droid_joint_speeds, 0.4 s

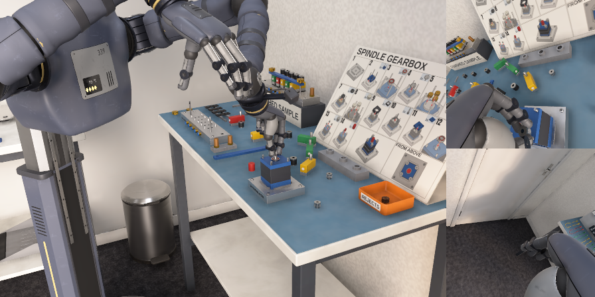R joints 100 43 -68 103 -108 97 -126, 559 -183 384, 0 0 -100, 100 0 0, 96, tips 15 -12 123, 21 106 124, 4 106 125, -13 107 122, -28 104 102. L joints 105 19 -120 97 90 -99 161, 511 162 131, 1 0 -100, -4 -100 0, 6, tips 15 -35 124, 24 -55 125, 6 -57 125, -10 -43 56, -22 -41 51. Torso joints 744. Base. Camera 939 -806 575, -47 80 -38, 87 49 -5

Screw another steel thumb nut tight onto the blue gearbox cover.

[0.00, 0.00, 0.00, 0.00, 0.00, 0.00, 0.00, 0.00, 0.000, 0.000, 0.000, 0.000, 0.000, 0.000, 0.000, 0.000, 0.000, 0.000, 0.000, 0.000, 0.000, 0.000, 0.000, -0.05, -0.02, 0.02, -0.03, 0.06, -0.04, 0.16, 1.00, 0.000, 0.000, 0.000, 0.000, 0.000, 0.000, 0.000, 0.000, 0.000, 0.000, 0.000, 0.000, 0.000, 0.000, 0.000, 0.002, 0.000, 0.000, 0.000]
